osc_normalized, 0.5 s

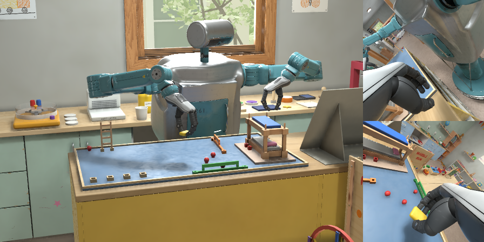R 546 -276 124, 0 -1 -100, 89 45 -1, 23, tips 15 26 124, 24 65 125, 6 64 125. L 338 223 121, 0 0 -100, 23 97 0, 22, tips 15 -28 124, 23 -65 125, 6 -65 125. Base. Camera 2159 -974 591, -89 38 -24, 39 92 -1

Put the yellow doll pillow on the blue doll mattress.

[0.212, 0.695, 0.179, -0.009, 0.010, -0.377, 0.82, 0.000, 0.000, 0.000, 0.000, 0.000, 0.000, 0.000, 0.000, 0.000, 0.000, 0.000, 0.000, 0.000, 0.000, 0.000, 0.53, 0.000, 0.000, 0.000, 0.000, 0.000, 0.000, 0.000, 0.000, 0.000, 0.000, 0.000, 0.000]
